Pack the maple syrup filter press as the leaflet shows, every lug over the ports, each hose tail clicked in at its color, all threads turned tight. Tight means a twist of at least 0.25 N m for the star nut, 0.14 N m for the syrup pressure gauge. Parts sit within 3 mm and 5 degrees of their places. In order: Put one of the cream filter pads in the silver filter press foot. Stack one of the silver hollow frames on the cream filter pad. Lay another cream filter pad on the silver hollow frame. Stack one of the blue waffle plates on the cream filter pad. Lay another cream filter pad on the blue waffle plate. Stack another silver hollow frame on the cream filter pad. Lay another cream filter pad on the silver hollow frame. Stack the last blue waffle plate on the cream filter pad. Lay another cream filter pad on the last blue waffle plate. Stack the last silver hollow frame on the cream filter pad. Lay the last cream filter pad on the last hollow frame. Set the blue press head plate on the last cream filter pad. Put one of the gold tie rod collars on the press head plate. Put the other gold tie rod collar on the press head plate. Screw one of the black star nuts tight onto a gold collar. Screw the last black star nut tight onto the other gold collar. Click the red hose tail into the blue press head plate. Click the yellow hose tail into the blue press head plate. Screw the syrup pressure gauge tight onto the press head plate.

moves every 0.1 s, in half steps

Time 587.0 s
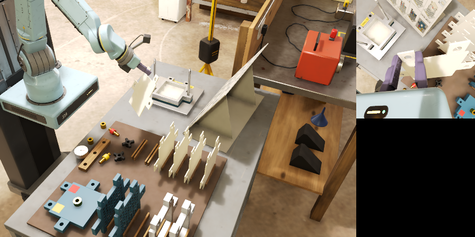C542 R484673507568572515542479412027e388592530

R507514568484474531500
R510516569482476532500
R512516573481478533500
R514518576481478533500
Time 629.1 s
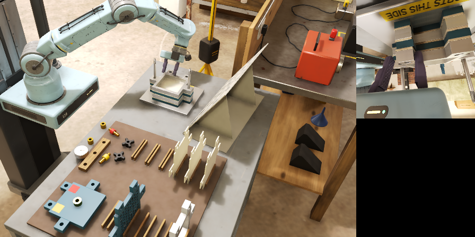C542 R505722574477583449591499459042e456639563

R501496502500500500500
R507476507
R513454513
R510436508503502493500
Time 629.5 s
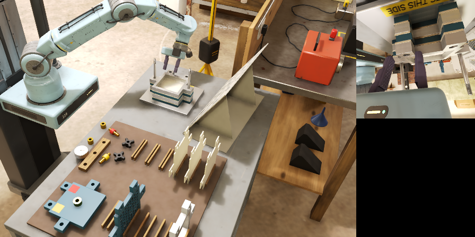C542 R507717576477583449591500459042e455638565

R506424494507506489500
R500414474510508482500
R496410460514510477500
R491408444519514470500
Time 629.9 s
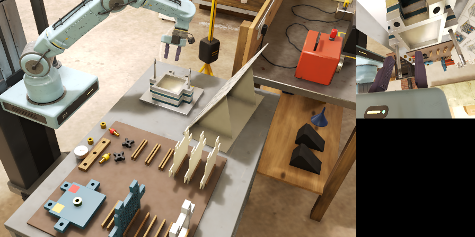C542 R507699571486589456588491453042e446624558

R491412433522514467500
R487420419523516465500
R486432410524518464500e408432421
R484448402528518461500
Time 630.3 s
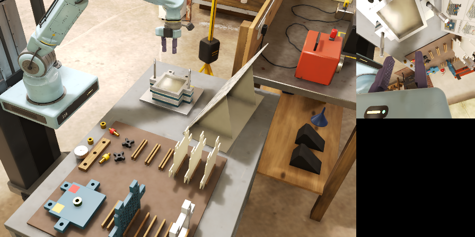C542 R504681554507596473577478440042e427607541

R484464399529518463500
R484474399526518463500
R487484400526518463500
R490492398525520461500
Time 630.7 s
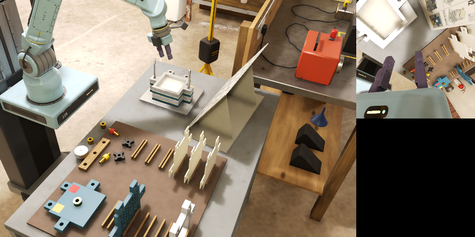C542 R501675531532594491560472425042e408598530

R494498403525520461500
R498508407523522462500
R501516407522522460500e470506436
R504526412520524460500e475516422
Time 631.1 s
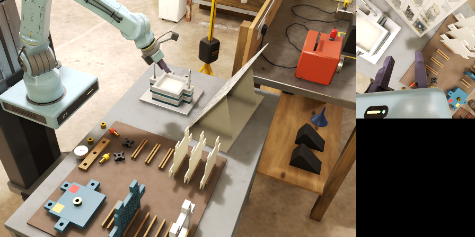C542 R500676510558581499537472411042e399597519

R506532416520524460500e482526415
R510536421520524460500
R510538421516526462500
R512540424516528462500e502552412
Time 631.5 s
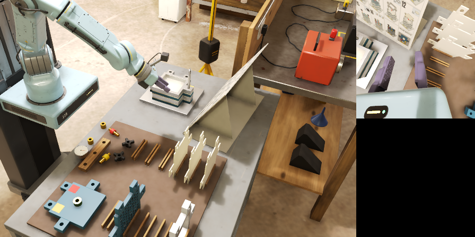C542 R502684491579561495511478403042e396604499

R516542427513530461500e512558417
R518542430512530462500e518566418
R516542431510532463500e517578414
R516544436511534465500e516590412
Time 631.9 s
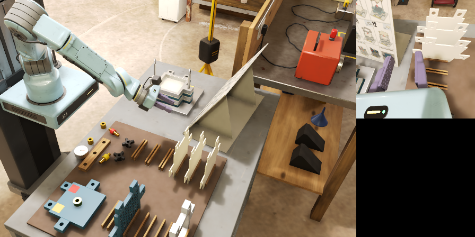C542 R505693475590538479482489402042e398619481

R515542441508532467500e515600415
R513534457505524474500e512590432
R510524470504518483500e507566455
R505512485502510492500e505536478
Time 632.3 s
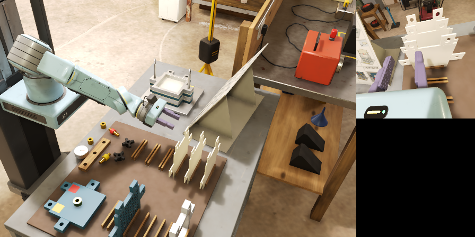C542 R508700464590522462461499408042e401637467

Re504510495
R501500502
hold
hold
hold
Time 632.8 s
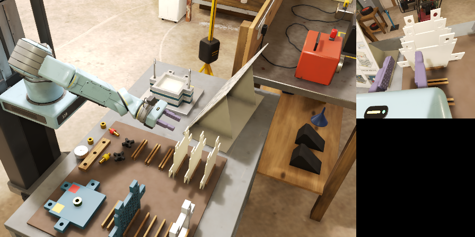C542 R508701464590521461460500408042e401638466

R515508493
R528516488
R534516486
R529510489500502500500
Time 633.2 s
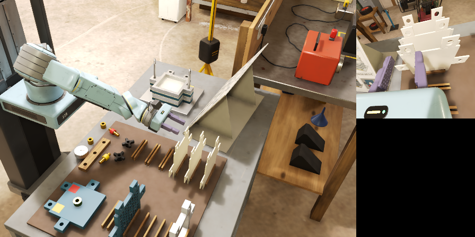C542 R513703462590521461460500408042e404641465

R524508490
R521506492
R511502495
R503500498
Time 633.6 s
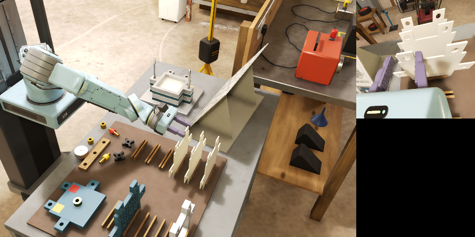C542 R517704460589521461460500409042e408644466

hold
hold
R500500500500500500460
R500500500500500500460
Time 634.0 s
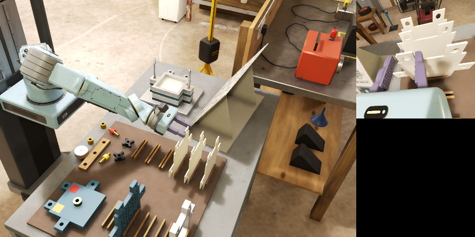C542 R517704460589521461460500409036e408644466

R500500500500500500460
hold
hold
hold
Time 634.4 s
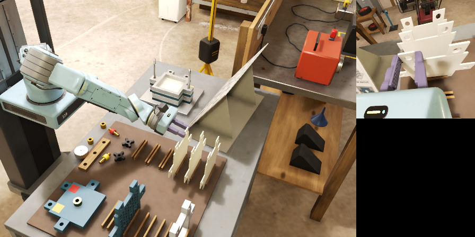C542 R517704460589521461460500409027e408644466

R500496500
R500476500
R499454503500498500500
R500440507498496504500
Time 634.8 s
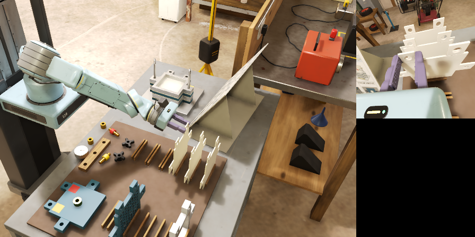C542 R517698460590522461461500408027e406640467

R501432516496490509500
R500418533496482517500
R497408549493474523500
R499418562490468530500
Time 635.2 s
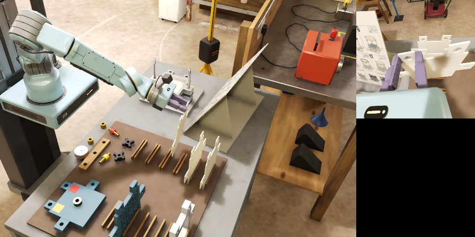C542 R517679469591532474476491403027e401622479

R497434568490466532500
R493456572491464534500
R492478574489466535500
R494492574488466533500
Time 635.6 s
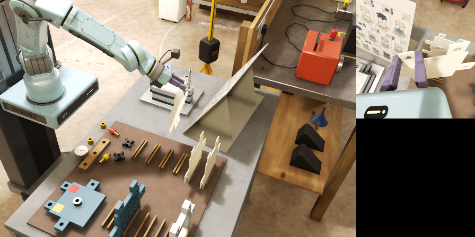C542 R515671485584554494506479402027e399608496

R493500575489464535500
R490504575489466535500e518482548
R489506577489466535500
R489508580487468536500
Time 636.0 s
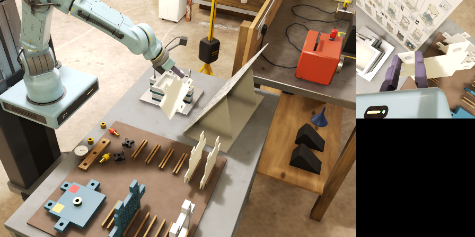C542 R513672502566574508537477410027e403603507

R485512582486468537500
R485514585484470536500
R485516582483472534500
R488516571485478528500
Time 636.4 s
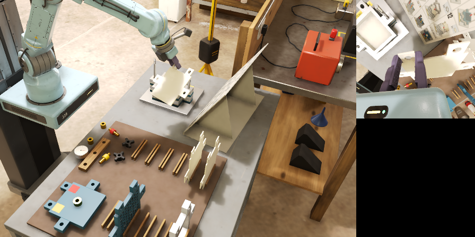C542 R510675520543590510562479424027e410602517

R490514563486482523500
R487518570484480527500
R484522583481478530500
R484524595478476533500e545514545
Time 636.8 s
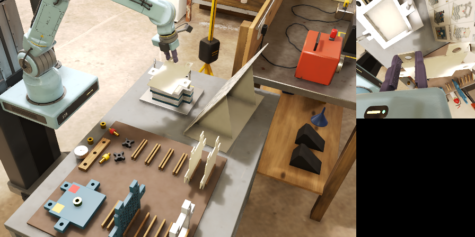C542 R506679537522598503577485438027e416602526

R481524599476476534500e551520548
R481524602475476535500
R478522601475478535500
R482518584480482529500
